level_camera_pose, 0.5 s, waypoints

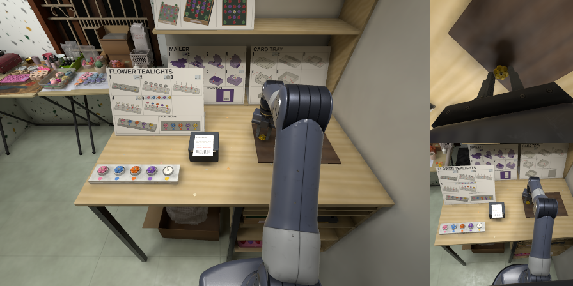R 213 590 633, 1 100 0, 91 -1 -42, 32. Base. Head -6 45. Camera 632, 0 71 71, 100 0 0
R553648408501600500591499458032 B500500500 E500500

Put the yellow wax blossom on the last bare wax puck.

R538631401501600500590499457030
